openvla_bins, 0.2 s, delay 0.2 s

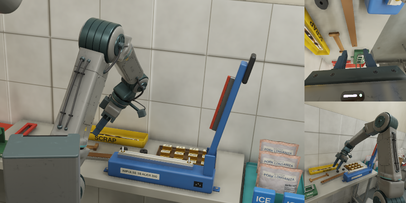R -185 93 1500, -58 74 35, -11 35 -93, 43. Base. Camera 1602, 5 -93 -36

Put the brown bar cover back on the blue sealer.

126 138 132 128 126 128 99 128 128 128
